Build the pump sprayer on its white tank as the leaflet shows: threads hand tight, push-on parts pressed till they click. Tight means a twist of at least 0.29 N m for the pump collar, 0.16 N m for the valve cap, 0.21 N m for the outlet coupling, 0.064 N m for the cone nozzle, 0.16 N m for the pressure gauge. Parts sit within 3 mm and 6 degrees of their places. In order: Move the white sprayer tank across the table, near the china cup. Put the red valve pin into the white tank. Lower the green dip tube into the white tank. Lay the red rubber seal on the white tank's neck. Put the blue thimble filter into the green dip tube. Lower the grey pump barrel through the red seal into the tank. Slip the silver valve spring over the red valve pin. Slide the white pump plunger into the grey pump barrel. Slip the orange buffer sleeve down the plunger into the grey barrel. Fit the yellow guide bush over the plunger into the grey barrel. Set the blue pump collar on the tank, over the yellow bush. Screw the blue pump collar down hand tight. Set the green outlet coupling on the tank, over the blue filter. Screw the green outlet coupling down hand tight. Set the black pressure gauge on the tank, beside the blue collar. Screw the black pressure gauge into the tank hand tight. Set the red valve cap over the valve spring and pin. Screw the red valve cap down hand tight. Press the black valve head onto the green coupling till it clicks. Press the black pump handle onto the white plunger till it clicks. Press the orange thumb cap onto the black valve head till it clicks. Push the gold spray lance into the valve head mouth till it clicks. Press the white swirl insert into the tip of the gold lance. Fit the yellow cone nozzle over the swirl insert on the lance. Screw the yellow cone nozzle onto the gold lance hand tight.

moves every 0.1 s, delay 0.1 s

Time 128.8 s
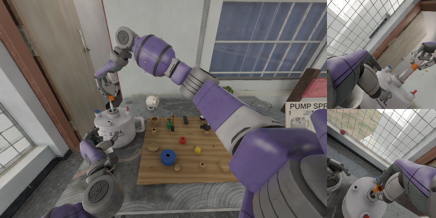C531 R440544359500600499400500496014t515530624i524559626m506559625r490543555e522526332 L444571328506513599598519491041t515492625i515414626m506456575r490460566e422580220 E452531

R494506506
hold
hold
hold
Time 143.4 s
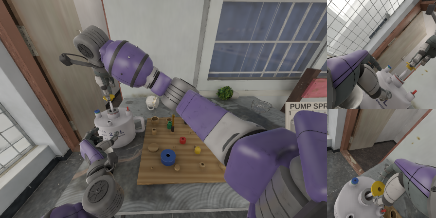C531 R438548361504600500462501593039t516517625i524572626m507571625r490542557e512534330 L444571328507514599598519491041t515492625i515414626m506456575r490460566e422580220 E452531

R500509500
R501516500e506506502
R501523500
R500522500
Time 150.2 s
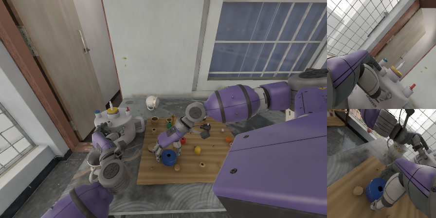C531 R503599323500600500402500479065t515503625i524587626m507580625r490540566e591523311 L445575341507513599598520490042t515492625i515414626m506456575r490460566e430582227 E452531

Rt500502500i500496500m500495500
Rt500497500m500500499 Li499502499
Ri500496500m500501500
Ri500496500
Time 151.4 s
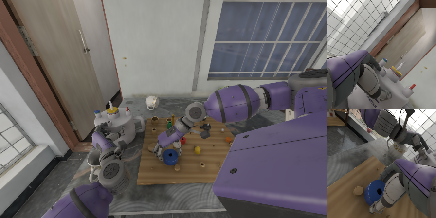C531 R503599323500600500402500479063t515497625i524572626m507578626r490540566e591523311 L445575341507513599598520490041t515492625i515414625m506456575r490460566e430582227 E452531

Rt501519501i499494498m499491497r500500497
Rt500517501m500493498r500500498
Rt500502501i500497500m500501501r500500501
Rt500495499i500499500m500505501
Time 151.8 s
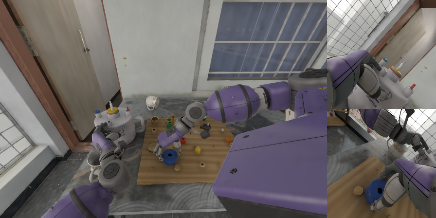C531 R503599323500600500402500479057t515502625i524573625m506574624r490540564e591523311 L445575341507513599598520490042t515492625i515414626m506456575r490460566e430582227 E452531

R502500500t500494499i500501500m500505501
R503500501t500495499i500502500m500505500
R504500501t500496500i500503500m500504500
R504500501m500503500 Li499502499
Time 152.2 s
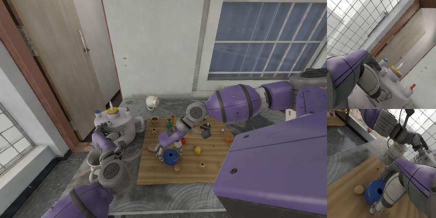C531 R504599324500600500402500479067t515495624i524574625m506580625r490540566e592523311 L445575341507513599598520490042t515492625i515414626m506456575r490460566e430582227 E452531

R504500501t501500500
R504500501t501503500i500501500
Rt500504500
Rt500504500
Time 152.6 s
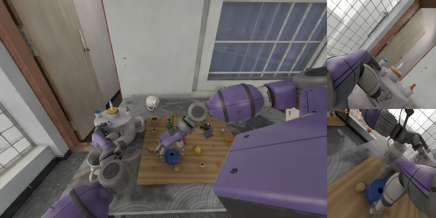C531 R506599324500600500402500479068t515496625i524576625m506582625r490540566e592521310 L445575341507513599598520490041t515492625i515415625m506456575r490460566e430582227 E452531

Rt500504500i500503500m500503500
Rt500504500i500508500m500509500 Li499501501
Rt500503500i500513500
Rt500503500
Ri500495500m500496500
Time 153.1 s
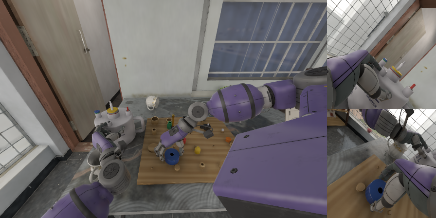C531 R506599324500600500402500479070t515501625i524584626m506589626r490540566e592521310 L445575341507513599598520490041t515492625i515414626m506456575r490460566e430582227 E452531

R503500501t500504500i500496500
R505500502t500505500i500496500m500495500
R504500502i500495500m500495500
Rt500504500m500495500
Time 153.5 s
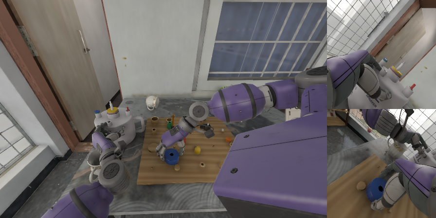C531 R507599324500600500402500479064t515505625i524583626m506585626r490540566e593521309 L445575341507513599598520490041t515492625i515415626m506456575r490460566e430582227 E452531

Rt499504500m500495500
Rt500499500i499500500m500495500 Li499501499
Rt500503500i499498500m500498500
Rt501513499i499493499m500495498r500500498
Rt501523498i499489499m500492498r500500497
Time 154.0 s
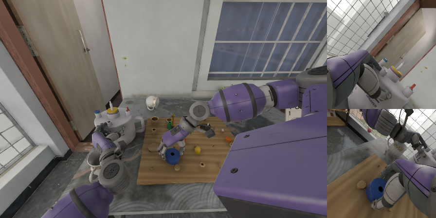C531 R507599325500600500402500479058t515506625i524580626m506580626r490540566e593520309 L445575341507513599598520490042t515492625i515414625m506456575r490460566e430582227 E452531

Rt501525497i499488498m500490497 Li498501500
Rt501525497i499487498m500488498r500500497
Ri499486498r500500497
R500499500
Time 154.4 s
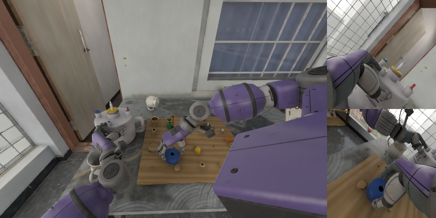C531 R507599324500600500402500479056t515509624i524579625m506580625r490540562e593520309 L445575341508513599598520490042t515492625i515414625m506456575r490460566e430582227 E452531

R499494500t502525497r500500497
R498487501 Li499502500
R495481503500501500500
R490476506500503500500r500501498
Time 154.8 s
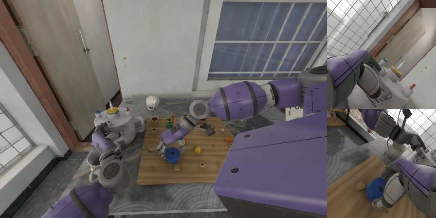C531 R507597325500600500402500479055t515508624i524578625m507579625r490541559e593520308 L445575341507513599598520490042t515492625i515414625m506456575r490460566e430582227 E452531

R480473511500506500500
R470471516500508500500
R464471518499510500500r500501499
R463470519500510500500
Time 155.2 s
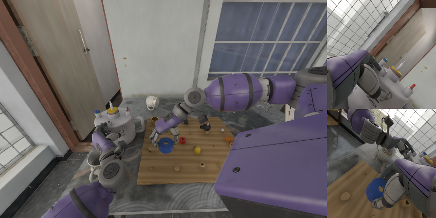C531 R498585329500600500401500487055t515508624i524578625m507579625r490541557e591523312 L445575341507513599598520490041t515492625i515415625m506456575r490460566e430582228 E452531

R463469520500510500500 Li499501501
R461468520500511500500
R461469520501511500500e454529524
R461469520501511500500e449516522
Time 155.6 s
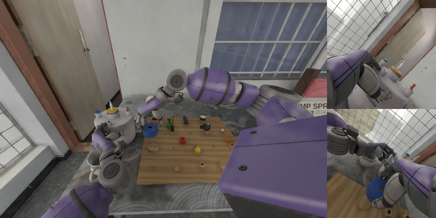C531 R482571338500600499400500503055t515508624i524578625m507579625r490542556e576539323 L445575341507513599598520490041t515492625i515415626m506456575r490460566e430582227 E452531

R462470519501510500500
R462470519501510500500 Li499501499
R461469519500510500500
R462469519501510500500
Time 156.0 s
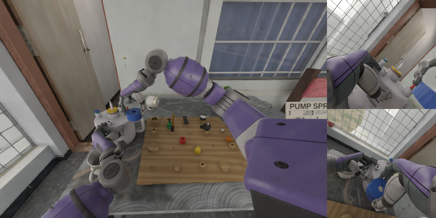C531 R463556347500600499402501521055t515508624i524578625m507579625r490542556e547543332 L445575341507513599598520490041t515492625i515415626m506456575r490460566e430582227 E452531

R462472519501510500500
R463475519501510500500 Li498501500
R465484519501509500500
R469494517501508500500
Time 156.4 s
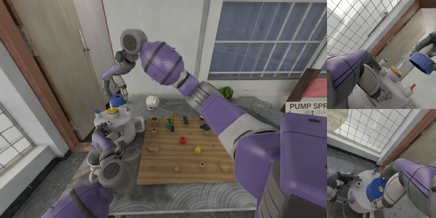C531 R448545355501600499406501534055t515508624i524578625m507579625r490542556e531537333 L445575341507513599598520490041t515492625i515415625m506456575r490460566e430582227 E452531

R477503513501507500500
R485508509
R493507505502502501500
R498504502
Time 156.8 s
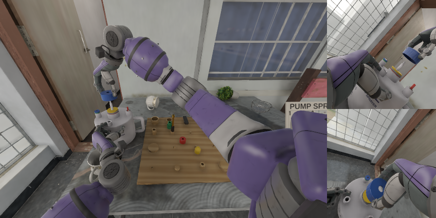C531 R438544360501600499410501543055t515508624i524578625m507579625r490542556e520535332 L445575341507513599598520490041t515492625i515415626m506456575r490460566e430582228 E452531

hold
Li499501499
hold
R499504501
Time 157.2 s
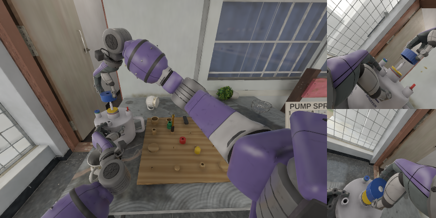C531 R437545361500600500410500544055t515508624i524578625m507579625r490542556e520535332 L445575341507513599598520490041t515492625i515414625m506456575r490460566e430582227 E452531

R499507501500500499500
R500508501
R500508500
R500512500
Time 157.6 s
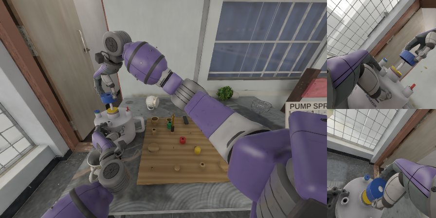C531 R437548361501600500410501544055t515508624i524578625m507579625r490542556e520537332 L445575341508513599598520490042t515492625i515414625m506456575r490460566e430582227 E452531

R500516500 Li499502501
R500517501
R500517501e505505501
R500513500
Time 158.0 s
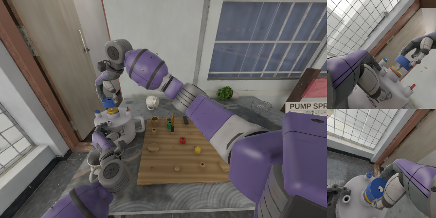C531 R437555361501600500410501544055t515508624i524578625m507579625r490542556e522540332 L445575341507513599598520490041t515492625i515415626m506456575r490460566e430582227 E452531

R500509500
R500504500
hold
hold
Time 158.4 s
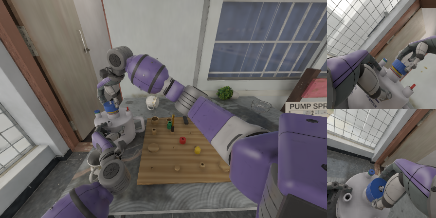C531 R437558361501600500410501544055t515508624i524578625m507579625r490542556e523541332 L445575341507513599598520490041t515492625i515415626m506456575r490460566e430582227 E452531

R500502500
R500504500500500501500t503526497m499488497r500501500
R500506500
R500507500 Li499501499
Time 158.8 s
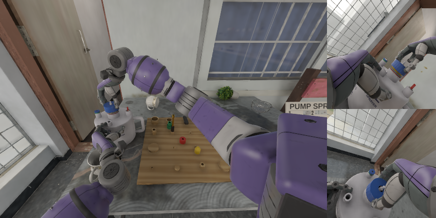C531 R437559361500600500410500544055t516508624i524578625m506579625r490543556e524542332 L445575341507513599598520490041t515492625i515415626m506456575r490460566e430582227 E452531

R500507500
R500506500
R500506500 Li498501500
R500506500
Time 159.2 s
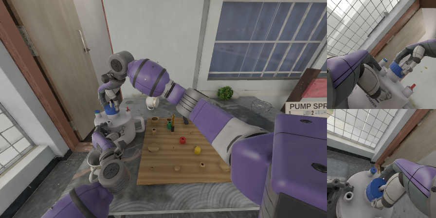C531 R437562361500600500410500544055t517508625i524578625m506579625r490543556e524543332 L445575341507513599598520490041t515492625i515415625m506456575r490460566e430582227 E452531

R500505501t500526496
hold
R500501500
hold
R500501500500503500500 Li499501500
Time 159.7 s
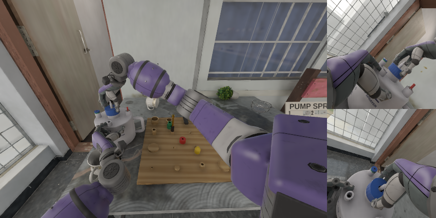C531 R437563361500600500410500544055t516508624i524578625m506579625r490543556e525544332 L445575341508513599598520490042t515492625i515414625m506456575r490460566e430582228 E452531

R500501501500521500500
R500501501500541499500
R501501501500551499500
R501501500500554500500
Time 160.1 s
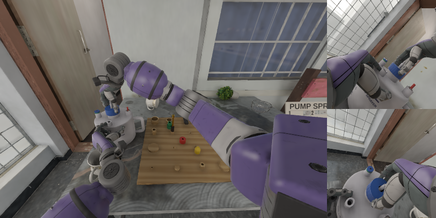C531 R437563361501600500428501570055t516508624i524578625m506579625r490543556e523544332 L445575341507513599598520490042t515492625i515414625m506456575r490460566e430582227 E452531

R501501500501555500500e462494490
R501501500501554499500
R500502499500548499500e461484486
R499502497499544499500e468465488
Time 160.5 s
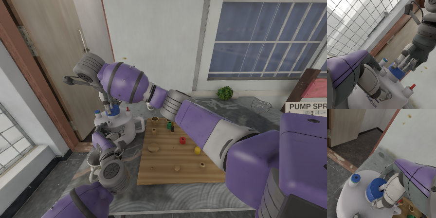C531 R438563361500600500502500600055t515508624i524578625m506579625r490543556e508543328 L445575341507513599598520490041t515492625i515415625m506456575r490460566e430582227 E452531

R500502498500541499500e471456487
R501502499500538499500e471461482
R501502499499538499500e464470473
R500501499500528500500
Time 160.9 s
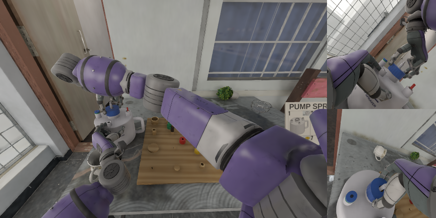C531 R438563361500600500566500575055t515509624i524579625m506580625r490543556e490524318 L444575341507513599598520490042t515492625i515414625m506456575r490460566e430582227 E452531

R499501499500512500500
hold
hold
Rt502524497i498487498m501488497 Li499502500
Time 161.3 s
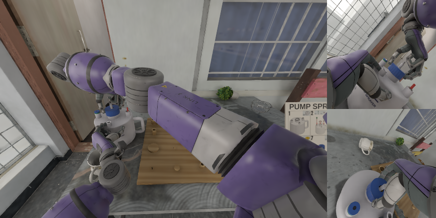C531 R438564361501600500579500562055t515509624i524579626m507580625r490543556e486523315 L444575341507513599598520490042t515492625i515414625m506456575r490460566e430582227 E452531

R500501500500500500500t501511499i499494499m500494499 L500502501
Rt500499500i501500500m499500500
Ri500501500m499501500
Rt500499500i500501500m500502500
Rt500498500i500502500m500502500
R499501500500497500500t500497500i500503500m500503500e505495502 Li499502500
R499500501500483500500t500495500i499510500m500507500r500498504e520494515
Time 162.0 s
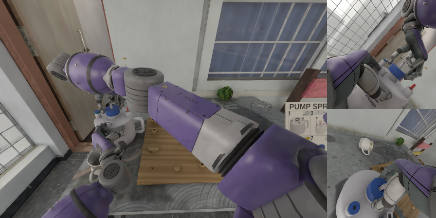C531 R438564361501600500578500562061t515506624i525582625m506583625r490543556e487522315 L444576341507513599598520490041t515492625i515414625m506456575r490460566e430582227 E452531

R499499502500468500500t500498500i499508500r500497506
R500500502499459500500i499504500r500497507
R499499501499456501500t500501500r500499505
R498499500500455501500t500501500r500500504e544497520
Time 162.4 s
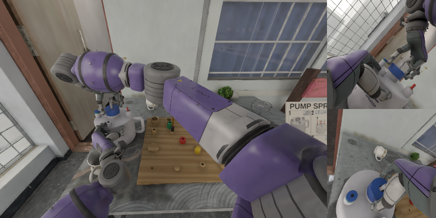C531 R438563361501600500539500592071t515503624i523590626m506589625r490540563e505521326 L444575341507513599598520490041t515492625i515415625m506456575r490460566e430582227 E452531

R499499500500455501500 Le500499501
R499500500499454500500t500501500
R499500500499455500500
R499501500499455501500
